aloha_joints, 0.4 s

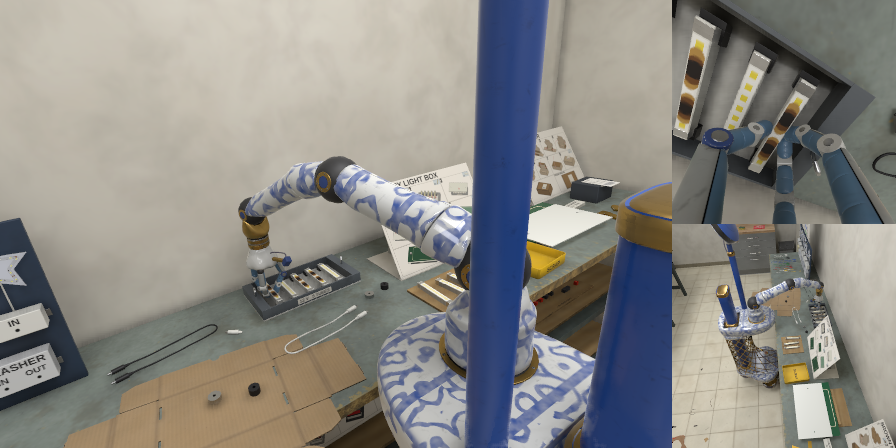R joints -14 66 10 51 -10 63 -68, 660 193 37, 1 0 -100, 0 100 0, 10, tips 0 -23 146, 7 4 146, -6 4 146. Torso joints 586. Base. Camera -280 452 594, 82 -44 -36, -51 -86 -10
[-0.242, 1.155, 0.169, 0.886, -0.177, 1.103, -1.181, 0.07, 0.000, -0.023, 0.146, 0.007, 0.004, 0.146, -0.006, 0.004, 0.146, 0.586, 0.000, 0.000, 0.000]

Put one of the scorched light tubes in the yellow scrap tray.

[-0.223, 1.058, 0.161, 0.966, -0.160, 1.118, -1.127, 0.00, 0.000, -0.014, 0.143, -0.002, -0.002, 0.141, 0.003, -0.003, 0.141, 0.586, 0.000, 0.000, 0.000]
